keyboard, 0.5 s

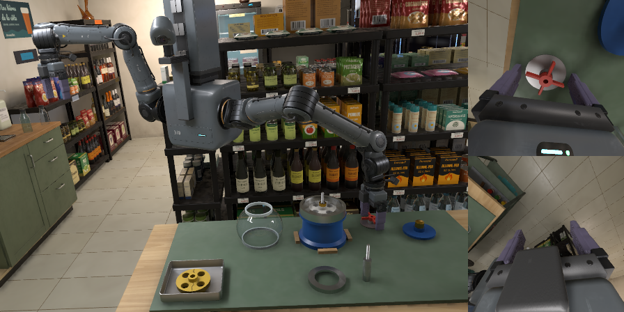R -689 207 1390, 0 100 0, -85 0 52, 94. L 442 688 1146, 0 100 0, 16 0 -99, 94. Base. Camera 716, -2 34 94, 100 7 0

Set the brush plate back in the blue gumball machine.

L> f3 q2 x26
